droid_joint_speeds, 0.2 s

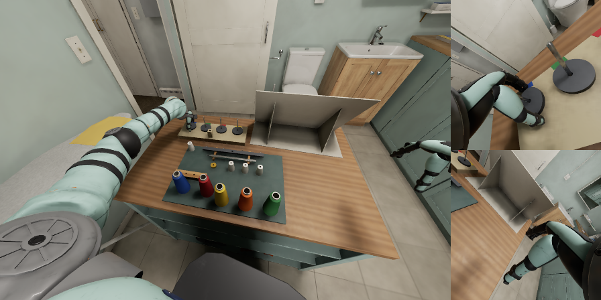R joints 102 95 -92 123 -121 60 -146, 488 -291 233, 0 0 -100, 99 15 0, 81, tips 13 -10 103, 18 89 104, 3 90 105. L joints 63 52 -52 41 75 -53 41, 679 469 38, 0 0 -100, -94 -34 0, 64, tips 13 -1 105, 18 -78 106, 3 -79 106. Torso joints 235. Base. Camera 142 31 558, 61 27 -74, 36 -93 -5

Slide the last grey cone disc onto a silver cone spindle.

[0.00, 0.00, 0.00, 0.00, 0.00, 0.00, 0.00, 0.00, 0.000, 0.000, 0.000, 0.000, 0.000, 0.000, 0.000, 0.000, 0.000, 0.00, 0.00, 0.00, 0.01, 0.00, 0.00, 0.01, 0.18, 0.000, 0.000, 0.000, 0.000, 0.000, 0.000, 0.000, 0.009, -0.002, 0.000, 0.000, 0.000, 0.00]
